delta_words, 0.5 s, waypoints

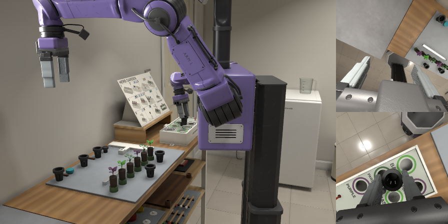R 90 461 1761, 20 96 -17, -61 -1 -79, 43. L -326 129 912, 0 100 0, 7 0 100, 94. Base. Camera 613, 0 24 97, 100 1 0

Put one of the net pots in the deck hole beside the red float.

R right 47 down 18 away 100 tipaway 1 ccw 1 close 3 L right 0 B500500500
